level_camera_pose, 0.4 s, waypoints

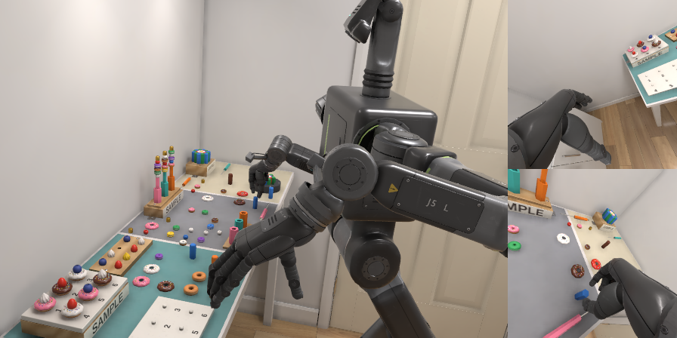R 53 639 1551, 0 100 0, -49 0 87, 15, tips 15 26 124, 15 68 126, 6 43 74, -10 40 66, -22 39 59. L 32 391 574, 0 100 0, 100 0 8, 96, tips 15 12 123, 21 -106 124, 4 -106 125, -13 -107 122, -28 -104 102. Base. Camera 1503, 2 33 94, 100 -7 0
R513660638500600500451500587015t500500500i500500500m500500500r500500500l500500500 L508598394500600500600500508096t500500500i500500500m500500500r500500500l500500500 B500500500

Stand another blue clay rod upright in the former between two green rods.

R513665638500600500451500587015i499500500m500500499
